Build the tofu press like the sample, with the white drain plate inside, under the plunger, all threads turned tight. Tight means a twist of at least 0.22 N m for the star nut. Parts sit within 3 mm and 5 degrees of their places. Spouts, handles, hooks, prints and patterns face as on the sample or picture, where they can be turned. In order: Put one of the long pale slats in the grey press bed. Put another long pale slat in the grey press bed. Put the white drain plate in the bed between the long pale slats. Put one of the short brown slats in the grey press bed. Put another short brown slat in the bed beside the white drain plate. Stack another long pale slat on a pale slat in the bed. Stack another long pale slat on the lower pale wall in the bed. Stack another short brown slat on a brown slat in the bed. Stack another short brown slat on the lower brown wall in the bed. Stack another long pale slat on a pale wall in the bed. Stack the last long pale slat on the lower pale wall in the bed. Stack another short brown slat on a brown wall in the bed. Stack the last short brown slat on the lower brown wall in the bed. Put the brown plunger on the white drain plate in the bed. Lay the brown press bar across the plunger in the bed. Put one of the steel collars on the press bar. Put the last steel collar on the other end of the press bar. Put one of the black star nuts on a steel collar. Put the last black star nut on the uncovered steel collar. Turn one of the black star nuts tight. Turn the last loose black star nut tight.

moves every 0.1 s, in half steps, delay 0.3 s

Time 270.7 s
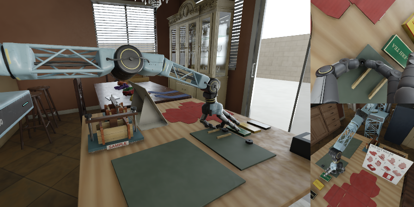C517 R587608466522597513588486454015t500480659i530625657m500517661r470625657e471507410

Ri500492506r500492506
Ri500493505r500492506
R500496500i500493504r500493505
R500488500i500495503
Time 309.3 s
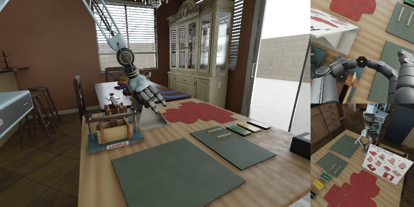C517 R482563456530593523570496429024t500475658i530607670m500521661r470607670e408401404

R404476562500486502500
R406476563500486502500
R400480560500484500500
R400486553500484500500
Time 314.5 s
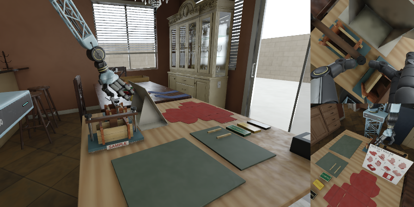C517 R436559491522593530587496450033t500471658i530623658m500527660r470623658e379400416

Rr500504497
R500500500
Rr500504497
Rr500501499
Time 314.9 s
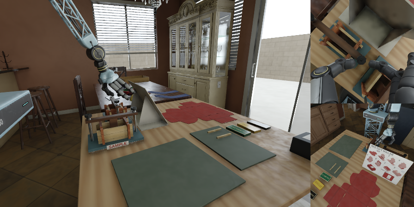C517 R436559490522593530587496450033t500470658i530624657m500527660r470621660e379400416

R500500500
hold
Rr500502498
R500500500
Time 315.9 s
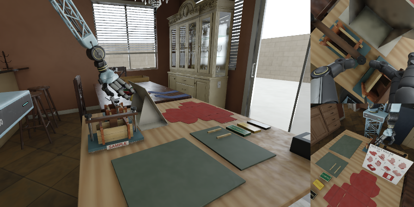C517 R436559491522593530587496450048t500464665i530624657m500535668r470623659e379401416

Rt500484497m500515498
Rt500494498
hold
R500500500498498501500t500503500m500496500r500502498
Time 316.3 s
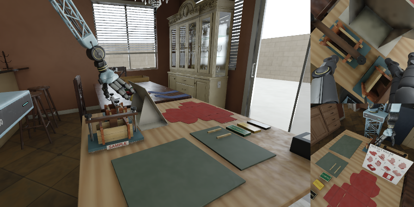C517 R436559491522593530587496450150t500411677i530624657m500584679r470623658e379401416

R500500500493494504500t500506500m500491500
R501500502485490509500t500509500m500489500
R501500504478486513500t500510499m500490499r500502498
R501498504474484514500t500509499m500490499
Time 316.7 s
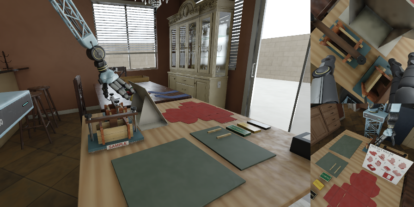C517 R436559491521593529587496451152t500409676i530624657m500589678r470623658e379401416

R501500502474484514500t500508499m500490499
R501500504473484516500t500507500m500489500
R503500503473484516500t500507500m500489500
R503500503479472511500t500507500m500489500
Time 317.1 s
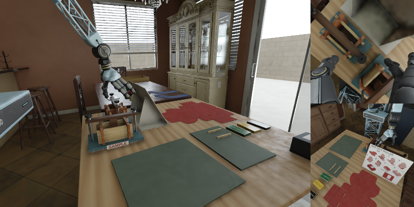C517 R436559491511598516592496460129t500421676i530624657m500573678r470622659e379405421

R500500500488452505500t500508499m500488500
R500498500496430501500t500508499m500488500
R500498500500410500500t500508499m500488500
R500498500500398500500t500509500m500488500
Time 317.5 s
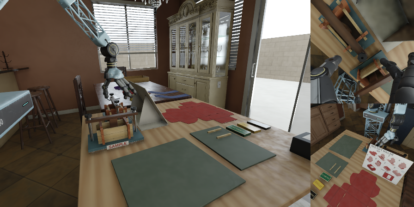C517 R436559492501600501597500477109t500429676i530624657m500561678r470622660e383409426

R500500498500394500500t500509500m500488500
R500500500500394500500t500510500m500488500
R500500500500396500500t500510500m500488500
R502500500500396500500t500510500m500495500
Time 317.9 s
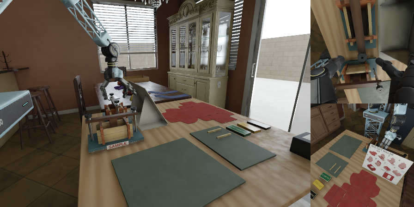C517 R436559491500600500591500541086t500438676i530624657m500547678r470622660e392408422

R500500498500396500500t500510500m500495500
R500500498500394500500t500511500m500497500
R500500500498394500500t500512500e537502483
R500500500498396500500t500512500
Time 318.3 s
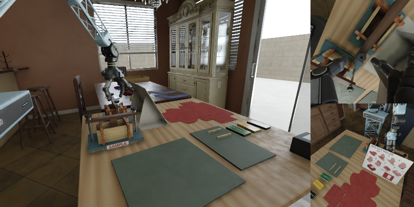C517 R436559492500600500539500592064t500448676i530624657m500536678r470622660e401407417

R500500500498396501500t500502500m500495499
R500500498500394502500t500509498i500495504m500483495r500499500
R502500499500394500500t500502500i500501500m500501500r500503497
R500500500500396500500t500501500m500502501
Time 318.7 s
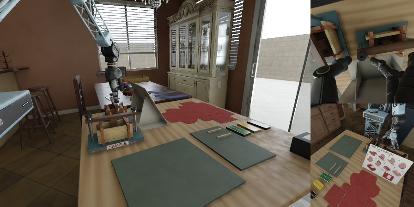C517 R435559492500600500465500594049t500461676i530624657m500533678r470622660e409408413

R500500500500396500500t500502501m500509503r500505496
R502500500500396500500r500505496
R500500498500398500500r500505496
R500500500500418500500t500501500r500502498
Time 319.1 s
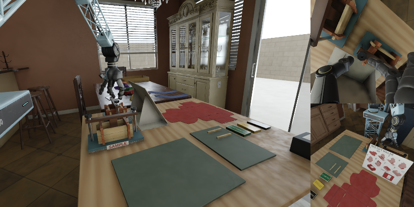C517 R436559492500600500410500544043t500463675i530625657m500529677r470620661e418410409

R500500500500444500500m500501500e518508492
R500500500500472500500
R498500500500490500500
hold
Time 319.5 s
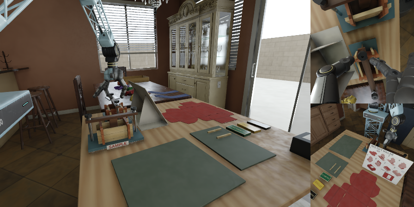C517 R436559491500600500402500481043t500465676i530625656m500532678r470624657e425412405

hold
R499514498t500501500m500498500
R499528496t500502500i500499501m500496499r500499501
R499532496t500505499i500495505m500491498r500495504
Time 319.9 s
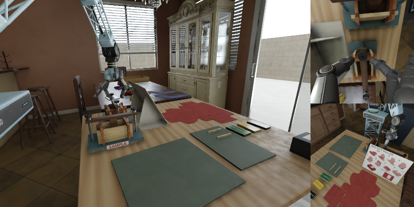C517 R436559491500600500404500473044t500465676i530625656m500532678r470625657e425412405

R500526498t500501500i500499500m500498500r500500499
R500514498i500501499m500502500r500501499
Rm500504501
R500500500
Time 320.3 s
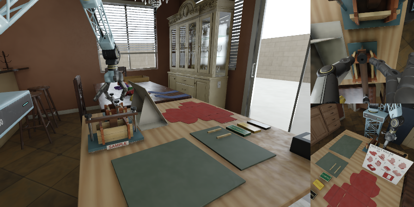C517 R436564491500600500404500473036t500468675i530623659m500527677r470622659e427414408

hold
Rt500501500m500499500
R500500500498502500500t500505500m500495500
R500500500498504500500
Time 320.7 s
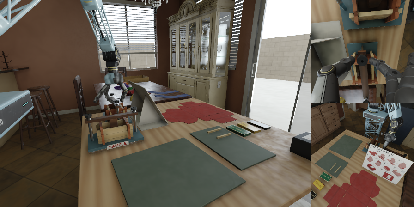C517 R436565491500600500404500473040t500467676i530625656m500530678r470625657e427415408

R500500500500506500500
R500500500500508500500t500504500m500495500
R500498498500514500500t500504500m500495500
R500500500500522500500t500504500m500501500
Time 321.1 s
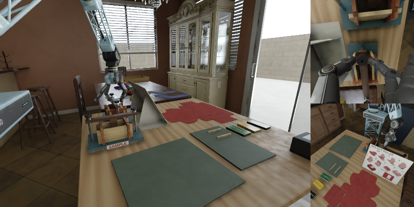C517 R436566491500600500403500476031t500471676i530625656m500526678r470625657e427415408

R500500500502540500500t500502499i500499501m500496498r500499501
R500500500502560500500t500506498i500494505m500489496r500494505
R498500500500582500500t500510497i500493506m500481494r500493506
R500500500500598500500t500510497i500493506m500482494r500492506
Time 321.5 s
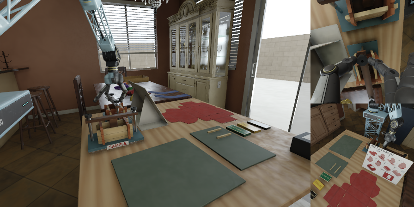C517 R436566491500600500400500492029t500473676i530625656m500526678r470624657e425414409

R500500500500606500500t500511496i500492506m500482494r500492506
R500500498502610500500i500492506r500492506
R500500498502610500500i500492506r500492505
R500498500502610500500i500492505r500492505
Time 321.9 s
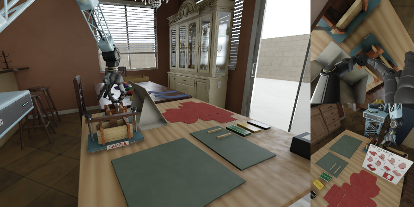C517 R436566491500600500416500555027t500474676i530617663m500523678r470616664e417412413

R500498500500610502500i500492505r500492505
R500498500500610502500i500492505r500492505e448496526
R500500498500610500500i500492505r500492505
R500498500500612498500i500493504r500492504
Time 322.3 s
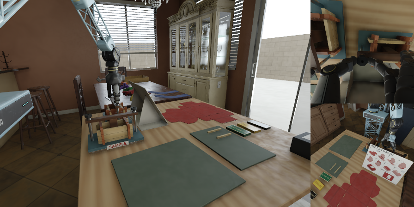C517 R436566491499600500480499598026t500474675i530607670m500524678r470607670e408411417

R500498498500612500500
R500500498500610500500
R500500498500608500500i500498501r500497501
R498498500500608500500
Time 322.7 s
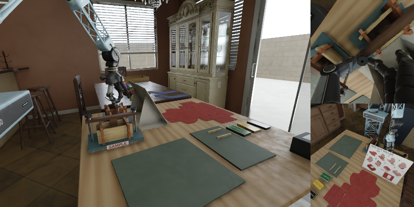C517 R436566491500600501556500583027t500474675i530599675m500524678r470598675e397410423

R499500498500606500500
R499500498500606500500
R499498498500606500500
R499500498500606500500
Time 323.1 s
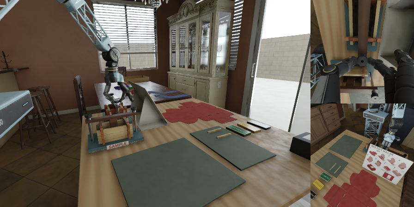C517 R436566491500600501598500521026t500474675i530598675m500524678r470595676e388411427

R499500498500606500500
R498500500500604500500e448518528
R498500500500604500500
R498500500500604500500
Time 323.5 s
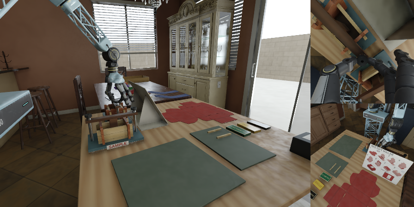C517 R436566491501600501585500448026t500474675i530598675m500524678r470595676e379414432

R499500498500604500500
R499500498500602500500
R498500500500600500500
R498500500500596502500e455528524
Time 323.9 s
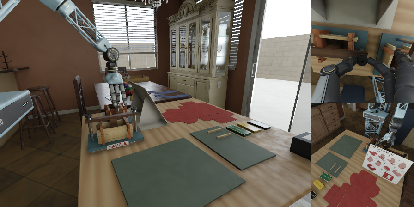C517 R436566491501600500527500404026t500474675i530598676m500524678r470595676e369418437

R498500500500574500500
R498500500500548500500
R498498500500524500500
hold
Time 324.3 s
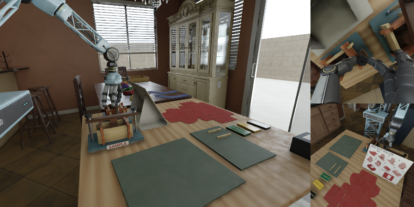C517 R436566491500600500468500405026t500474675i530598676m500523678r470595676e362422441

hold
R500500500500500500500
hold
hold
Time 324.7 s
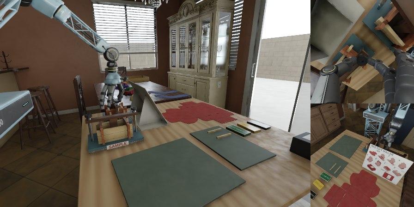C517 R436566491501600499453500412026t500474675i530598676m500523678r470595676e359424443

hold
hold
R500500500500500500500
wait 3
R498500500500496500500t500507498m500489497
R498498500502492500500t500502499m500497499
R498498500502488500500t500499500m500501500
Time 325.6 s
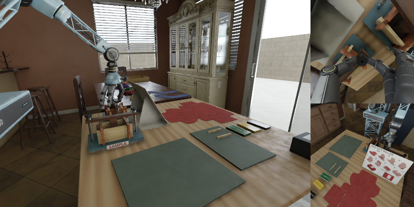C517 R436566491500600499452500412026t500474675i530598676m500523678r470595676e359424443

R498500500500484500500
R498500500500464500500t500499500m500501500
R500500500500442500500t500499500
R502498499500420500500t500496500m500504500
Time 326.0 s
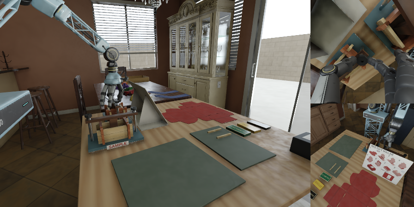C517 R436566491500600500460500409030t500472675i530598676m500525678r470595676e360423442

R502500499500408500500t500494500i500511494m500506500r500512494
R500498498500400500500t500494500i500516490m500507500r500520489
R500500498498396500500t500497500i500516490m500504500r500520488
R500498500498394501500i500514490m500501500r500518488
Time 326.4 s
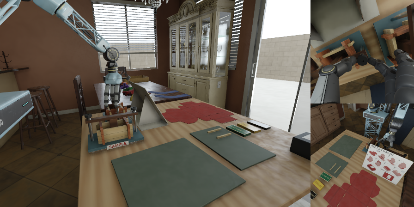C517 R436566491500600500510500401036t500469675i530599675m500528678r470596675e367419439

R500500500500394502500t500501500i500513490m500499500r500512491e542484480
R502498500500394502500r500509493
R500498498500394500500i500506495
R500500500500394500500r500503497
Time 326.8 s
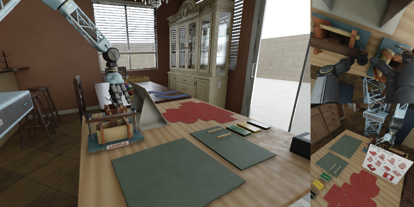C517 R436566491500600499575499434043t500466675i530618662m500532678r470621661e376415434

R500500500500396502500
R500498498500396502500r500501499
R500500500500394500500r500503497
R500500498500390500500
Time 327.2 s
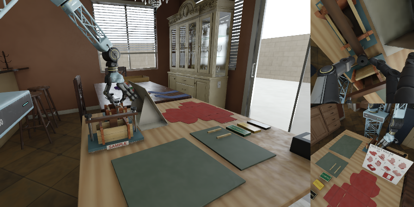C517 R436566491500600499600500504041t500467675i530624657m500531678r470623659e385412429

R500500500500390502500r500503497
R500498498498390501500
R500498498498390500500r500503497
R500500500500390500500
